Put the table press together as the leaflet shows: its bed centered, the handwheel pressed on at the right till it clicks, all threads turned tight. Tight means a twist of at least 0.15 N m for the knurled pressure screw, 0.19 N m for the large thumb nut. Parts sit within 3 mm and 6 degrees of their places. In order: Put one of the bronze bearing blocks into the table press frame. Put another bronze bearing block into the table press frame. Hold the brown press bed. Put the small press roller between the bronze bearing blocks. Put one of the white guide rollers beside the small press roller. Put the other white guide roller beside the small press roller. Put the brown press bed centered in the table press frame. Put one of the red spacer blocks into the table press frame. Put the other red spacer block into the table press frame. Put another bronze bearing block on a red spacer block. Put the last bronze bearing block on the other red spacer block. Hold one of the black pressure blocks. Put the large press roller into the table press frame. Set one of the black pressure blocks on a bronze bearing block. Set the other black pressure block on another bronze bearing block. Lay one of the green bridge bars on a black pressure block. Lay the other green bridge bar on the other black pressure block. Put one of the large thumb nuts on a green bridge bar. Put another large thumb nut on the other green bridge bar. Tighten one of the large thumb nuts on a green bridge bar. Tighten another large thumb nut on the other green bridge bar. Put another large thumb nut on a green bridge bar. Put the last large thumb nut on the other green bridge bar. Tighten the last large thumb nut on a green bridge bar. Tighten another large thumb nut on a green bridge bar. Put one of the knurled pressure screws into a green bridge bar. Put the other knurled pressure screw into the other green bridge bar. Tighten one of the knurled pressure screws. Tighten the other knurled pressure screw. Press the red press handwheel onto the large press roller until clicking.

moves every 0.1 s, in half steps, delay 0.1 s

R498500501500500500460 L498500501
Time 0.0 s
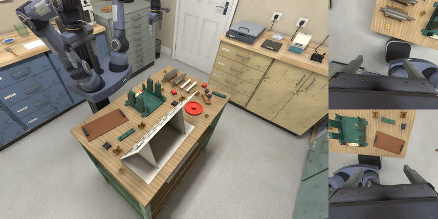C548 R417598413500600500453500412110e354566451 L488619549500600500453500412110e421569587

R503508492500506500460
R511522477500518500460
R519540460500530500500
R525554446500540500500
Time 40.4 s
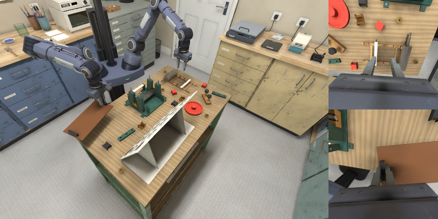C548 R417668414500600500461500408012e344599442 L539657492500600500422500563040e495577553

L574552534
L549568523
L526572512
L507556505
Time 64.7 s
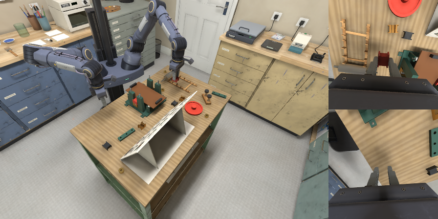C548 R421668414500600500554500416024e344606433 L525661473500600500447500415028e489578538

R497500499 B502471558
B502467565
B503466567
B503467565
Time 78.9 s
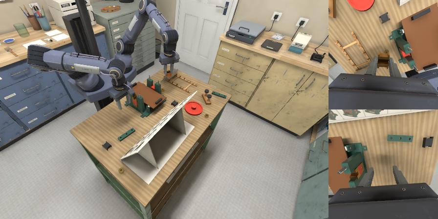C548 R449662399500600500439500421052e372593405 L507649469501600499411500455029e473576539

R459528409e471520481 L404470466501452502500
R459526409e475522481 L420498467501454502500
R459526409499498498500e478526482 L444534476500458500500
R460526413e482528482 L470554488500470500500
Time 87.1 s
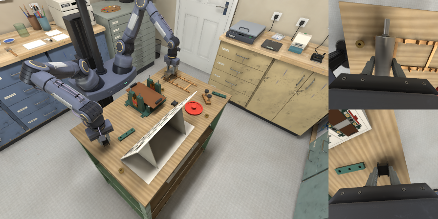C548 R431681359500600500419500441028e364605396 L519675515499600500578500437044e466572553

L485386478
L477402460
L469410444
L457430429
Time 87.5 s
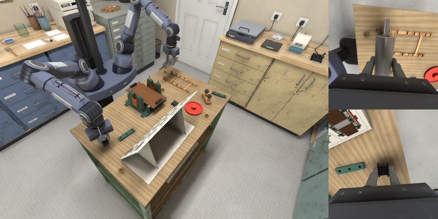C548 R431681359500600500419500441028e364605396 L514655507500600500578500437044e459569557

L450446420
L446464415
L443474414
L443480412
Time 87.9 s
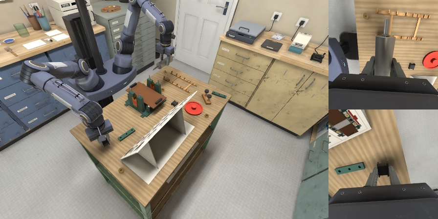C548 R431681359500600500419500441028e364605396 L503648489500600500578500437044e459569552

L444482411
L445484413
L443484414
L444486416
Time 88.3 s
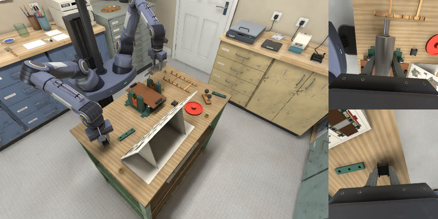C548 R431681359500600500419500441028e364605396 L491646470500600500578500437044e460569540

L443490414
L446502415
L449516422
L462536443
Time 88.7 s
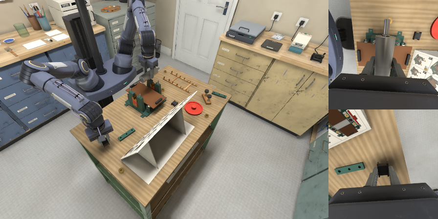C548 R431681358500600500419500441028e364605396 L479649451500600500578500437044e460572525

L476550463
L489550485
L497536499
L503514505
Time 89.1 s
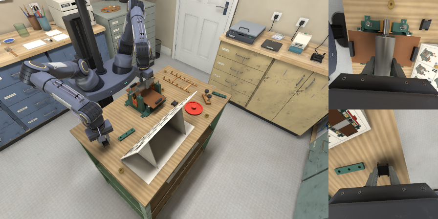C548 R431681359500600500419500441028e364605396 L475661445500600500578500437044e460575518

hold
hold
hold
L500506504e511506495
L500522504
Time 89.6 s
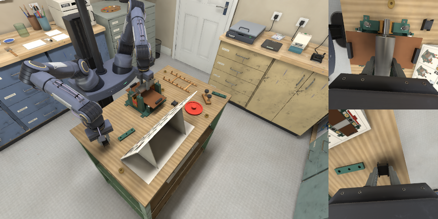C548 R431681359500600500419500441028e364605396 L476662445500600500578500437044e461575518

L498524505
L499512503
L497504504
L499502503
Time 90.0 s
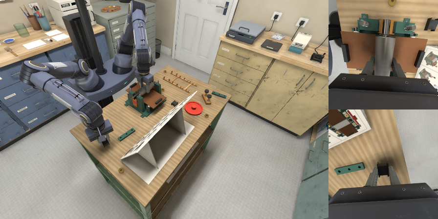C548 R431681359500600500419500441028e364605396 L476669446500600500578500437044e462577516

L499504503
L499504503
L499498503
hold
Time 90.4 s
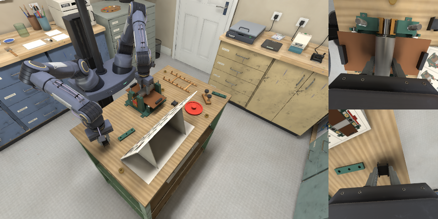C548 R431681359500600500419500441028e364605396 L475672446500600500578500437044e462577515

hold
L500498504500500500510
hold
hold
hold
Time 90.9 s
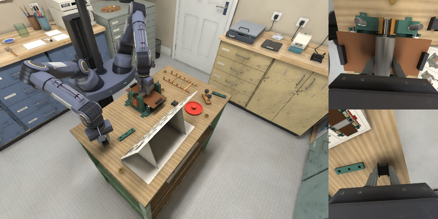C548 R431681359500600500419500441028e364605396 L475671446500600500578500437053e462577515

R503496505 L500498504
R508486521500498500500 L499478503
R515474541500496500500e502488508 L503452501
R525462561500494500500e503480512 L515440490
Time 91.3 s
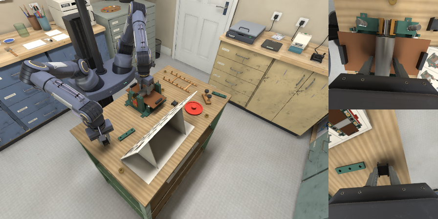C548 R432680361500600500420500440028e364603397 L476668446500600500578500437054e462576517

R531456574500492500500e509472518 L531442476
R534452581500492500500e512468521 L553468457
R536450585500492500500e515472522 L573494443
R538448588500492500500e517472523 L590512446
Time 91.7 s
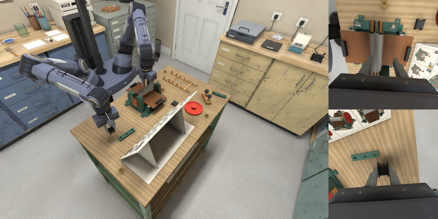C548 R439671377500600500423500436028e366597402 L484659438500600500578500437054e465581510

R538448588500490500500e521474521 L596522461
R535448587500490500500e522478518 L599524488499500498500
R536448589500490500500 L602524513
R535450587500492500500 L598524538
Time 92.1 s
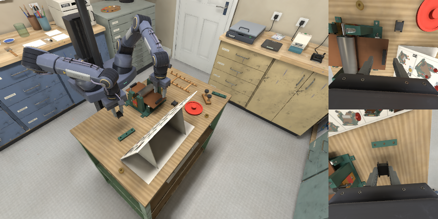C548 R447660395500600500428500431028e371591407 L505664431500600500578500437054e474593502

R535450587500492500500 L590528548
R535452587502492499500 L570540544
R537456587502492499500e542496513 L549552532
R537468587500492500500e546502509 L524552517
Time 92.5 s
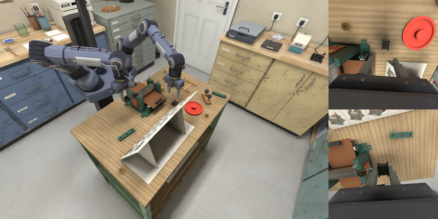C548 R455650414501600500432500426028e378588411 L522671440500600500578500437054e481597505

R535486583500492500500 L508544507
R527514565500492500500 L499526503
R515538540500494500500
R505546520
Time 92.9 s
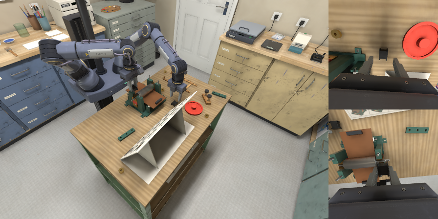C548 R462650429500600500437500423028e386589412 L525680441500600500578500437054e483599504

R501540506502498499500
R498524501
hold
hold
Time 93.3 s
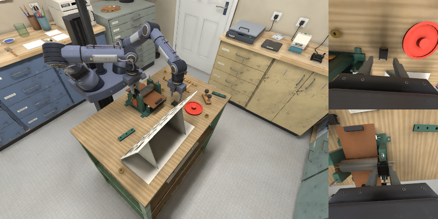C548 R463658430500600501438501422028e387590411 L525679441500600500578500437054e483599504

hold
R498506501 L498522501
R498514501498500501500 L498546501
R498516501 L499552503500502500500
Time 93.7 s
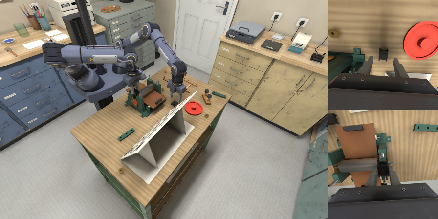C548 R463659430500600500438500422028e388591411 L524684441500600500578500437054e483601504

R499514503 L499540503500502500465
R498514501 L499524503
R498516501 L498508501
Re503510492
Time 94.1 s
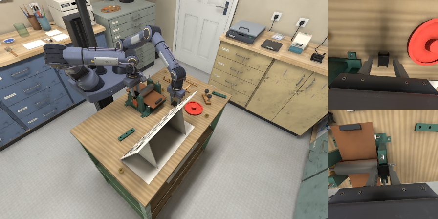C548 R463663430500600500438500422028e388592410 L525690441500600500577500437044e484603502

hold
L499498503
R499498503
hold
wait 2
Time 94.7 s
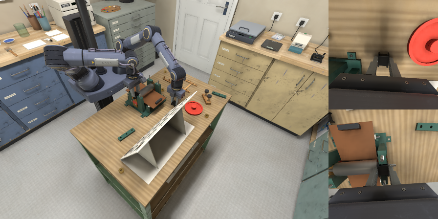C548 R463663430500600500438500422028e388592409 L524691441500600500577500437028e484603502

R498498501499500498510
R498498501499500498509
hold
hold
hold
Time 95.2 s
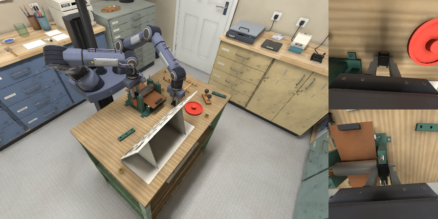C548 R463663430501600499438500422037e388592409 L524691441500600500577500437028e484603502

hold
R499488503 L498486501500504500500
R499466503 L498462501500510500500
R494456496500508500509 L495434503500524500500
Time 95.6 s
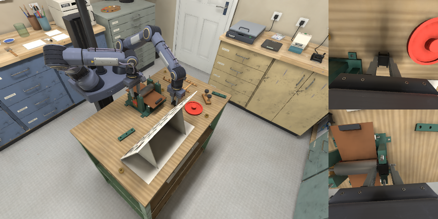C548 R463660430501600499438500422037e387591410 L524687441500600500575500434028e484602503

R485462487500522500500 L486410509500542500500
R474476473500536500500 L476400516500554500500
R459494460500546500500 L464402522500558500500e487456542
R450508446500556500500 L453404527500560500500
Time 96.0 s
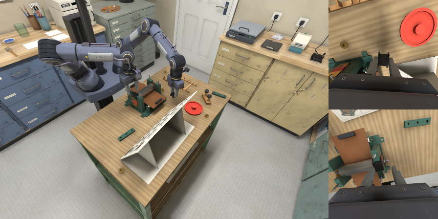C548 R457655424500600499420500440046e380587413 L520667444500600500546500411028e481592511

R447516441500560500500e452490501 L447410532500560500500
R452520437500562500500 L439416534501560502500
R460522430501562502500 L434420538501560502500
R477524424500564500500 L429426543500560500500
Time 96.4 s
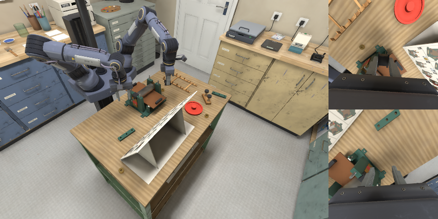C548 R447659410500600500402500481046e371584413 L507649451500600500502500400028e475581523

R493524421500564500500 L424436545500560500500
R510522424500562500500e522524476 L429464541501554502500
R524522424498564501500e535532472 L436496537501548502500
R530526428498562501500 L456534528501542502500
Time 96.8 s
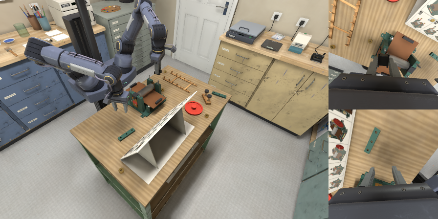C548 R449665393499600500405499530046e374589409 L492641460500600500462500408028e469574535

R533530431498560501500 L473566517500546500500
R531536443499558498500 L486574509500540500500
R521544461499550498500 L494560505500524500500
R510548480497536499500 L497538504500510500500
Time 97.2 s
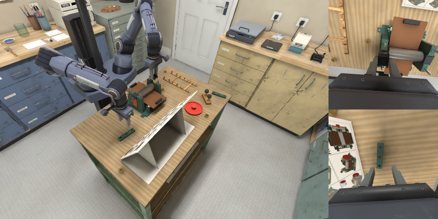C548 R455673380499600501425499567046e383595405 L489655462500600500438500421028e471575536

R504544494 L499516503
R500530500
R499514503500500500500
hold
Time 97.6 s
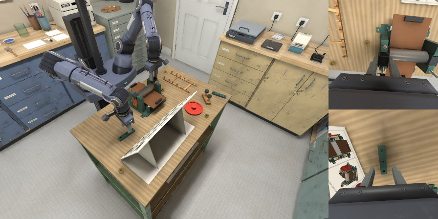C548 R455680379499600500430500572046e385598404 L489658462500600500437500422028e471576535

hold
hold
R495514498e497512488 L498506501
R492532493499498498500 L498514501
R492540493 L498516501
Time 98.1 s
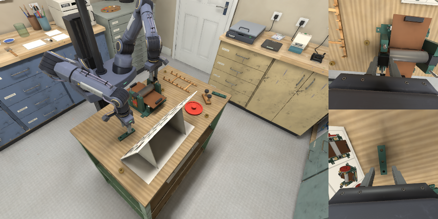C548 R455682379499600500430500572046e384600402 L489659462500600500437500422028e472576535

R493542495 L499514503
R495536498 L499514503
R498526501500500500468 L499516503
R499516503 L499510503
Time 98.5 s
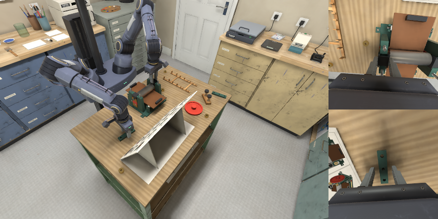C548 R454691378500600500430500571046e385602400 L489662462500600500437500422028e472576534

hold
hold
hold
hold
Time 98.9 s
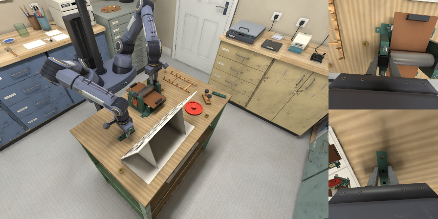C548 R454693378500600500430500571024e385603400 L489663462500600500437500422028e472576534

hold
L499498503500500500510
L499498503500500500509
hold
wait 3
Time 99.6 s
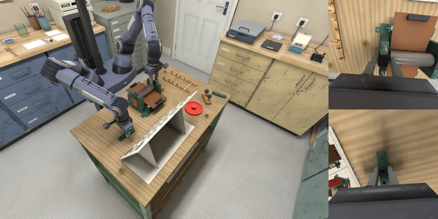C548 R454693378500600500430500571024e385603400 L489663462500600500437500422037e472576534

R496488502 L498488501
R493468503499496498500 L498468501
R478450510499490498500 L508452507500502500500
R454440520500482500500 L523446516500504500500
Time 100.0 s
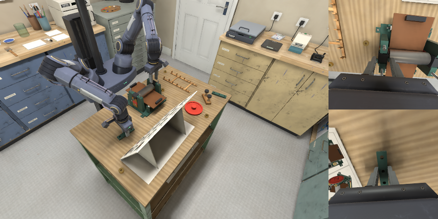C548 R452687378501600499427501569024e382599402 L489657462500600500437500422037e471575535

R432440526501478502500e435456522 L542454528500506500500
R423442530501476502500 L564464540500508500500
R420446532500474500500 L575478546500508500500
R418446533502474499500 L578490547500508500500
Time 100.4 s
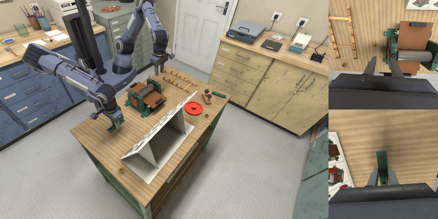C548 R436675384501600499416501555024e367588409 L502650469500600500433500426037e472575541

R416450533503476501500 L560506538500506500500
R415452532501476502500 L538522524500504500500e519512507
R415450532500474500500 L519524513499504498500e515510504
R415448532500474500500
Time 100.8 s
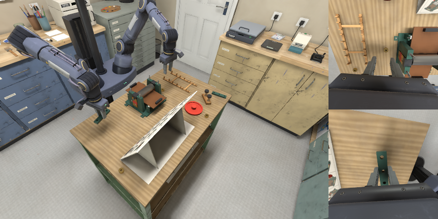C548 R419665391501600500408501538024e353577425 L512653475500600500430499429037e475577543

R419452530501476502500
R423454530501478502500
R437462526501482502500
R453470518500486500500
